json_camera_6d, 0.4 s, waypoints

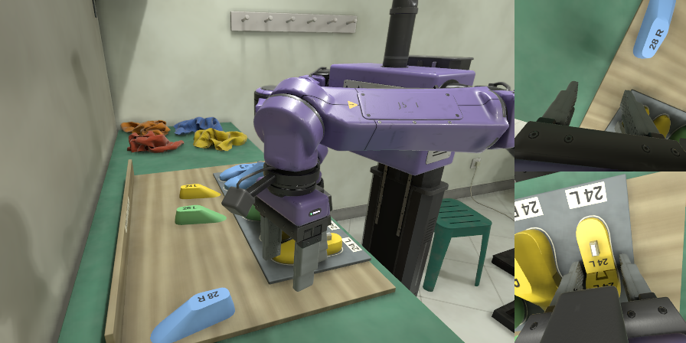R 113 154 649, 16 89 42, 31 36 -88, 57. L 42 131 445, -1 92 38, -53 -33 78, 64. Base. Camera 1249, 1 -92 -38
{"right": {"position": [0.113, 0.154, 0.649], "rotation": [0.936, -0.276, 0.218, 0.311, 0.361, -0.879], "gripper": 0.057}, "left": {"position": [0.042, 0.131, 0.445], "rotation": [-0.848, 0.199, -0.491, -0.530, -0.328, 0.782], "gripper": 0.064}, "base": [0.000, 0.000, 0.000]}

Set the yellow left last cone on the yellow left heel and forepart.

{"right": {"position": [0.109, 0.089, 0.642], "rotation": [0.947, -0.257, 0.191, 0.278, 0.362, -0.890], "gripper": 0.057}, "left": {"position": [0.033, 0.129, 0.460], "rotation": [-0.852, 0.181, -0.491, -0.523, -0.329, 0.787], "gripper": 0.064}, "base": [0.000, 0.000, 0.000]}
